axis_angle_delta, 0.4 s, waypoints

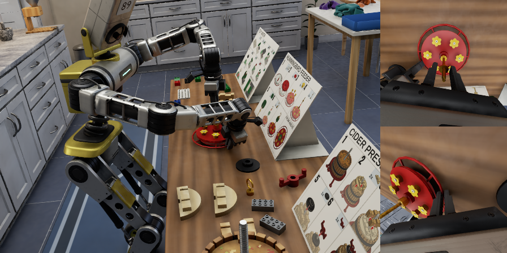R 487 -21 802, -28 38 -88, 52 -71 -47, 6. L 427 61 917, 0 0 -100, 2 100 0, 30. Base. Camera 688 -1250 1506, -24 86 -44, 97 22 -10

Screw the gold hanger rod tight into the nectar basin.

right position: 0.0 0.0 0.0; rotation: 0.47 -0.60 0.65 0.1; gripper: 0.0
left position: 0.0 0.0 0.0; rotation: 0.00 0.00 1.00 47.4
base: 0.0 0.0 0.0
